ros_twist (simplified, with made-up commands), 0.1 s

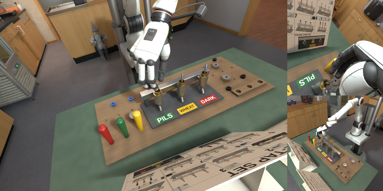R 646 -112 188, 1 0 -100, 51 -86 0, 30, tips 21 41 177, 34 92 178, 9 92 178, -14 57 94, -30 55 84. Base. Camera 1019 -261 518, -69 16 -70, 36 92 -14

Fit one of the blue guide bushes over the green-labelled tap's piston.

twist: {linear: {x: -0.134, y: -0.097, z: -0.041}, angular: {x: 0.00, y: 0.00, z: 0.20}}
gripper: {position: 0.030}
thumb: {thumb_x: 0.000, thumb_y: 0.000, thumb_z: 0.000}
index: {index_x: 0.000, index_y: 0.000, index_z: 0.000}
middle: {middle_x: 0.000, middle_y: 0.000, middle_z: 0.000}
ring: {ring_x: 0.000, ring_y: 0.000, ring_z: 0.000}
little: {little_x: 0.000, little_y: 0.000, little_z: 0.000}
cmd_vel: {linear: {x: 0.000, y: 0.000}, angular: {z: 0.00}}
